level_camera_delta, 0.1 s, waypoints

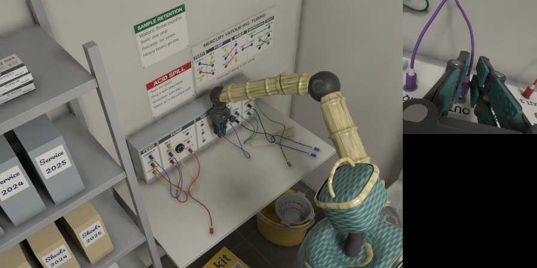R -12 1412 1421, -3 100 4, -78 0 -62, 13. Base. Camera 1539, -5 71 71, 100 7 0

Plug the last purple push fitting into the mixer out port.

R492500510503500503487 B500500500
